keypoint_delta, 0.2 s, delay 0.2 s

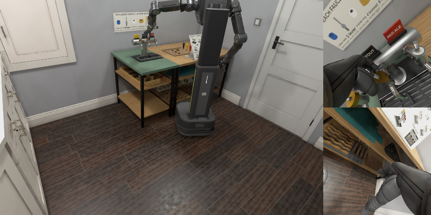R 757 792 2093, 19 98 -5, -23 10 97, 81, tips 13 -10 103, 18 89 104, 3 90 105, -11 90 102, -24 88 86. L -134 525 2275, 1 100 -2, 64 -2 -77, 27, tips 20 -19 104, 19 -61 105, 4 -58 105, -8 -34 48, -18 -34 43. Base. Camera 1515, 3 55 84, 100 -5 0

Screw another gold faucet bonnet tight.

R501501501500499500500499500t500500500i500500500m500500500r500500500l500500500 L502499501474501508525501496t488476492i499516496m501512496r500499499l500500500 B500500499
